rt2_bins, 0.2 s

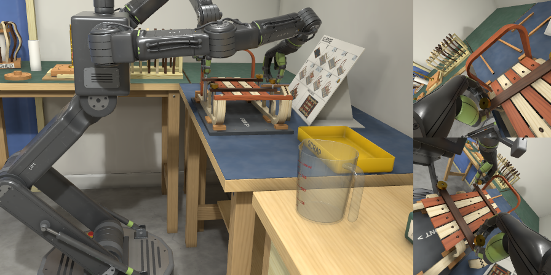R 574 -105 988, 0 1 -100, -46 89 1, 19, tips 15 29 124, 24 64 125, 7 63 126, -10 43 56, -22 42 51. L 373 60 989, -1 0 -100, -3 -100 0, 20, tips 15 -29 124, 24 -64 125, 7 -64 125, -10 -42 56, -22 -42 51. Base. Camera 120 -1477 1264, 16 93 -33, 99 -16 4

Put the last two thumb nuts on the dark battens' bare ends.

0 128 128 124 128 128 128 243 128 128 129 128 128 128 128 128 128 128 128 128 128 128 128 128 129 124 128 128 128 240 128 128 128 128 128 128 128 128 128 128 128 128 128 128 128 128 128 128
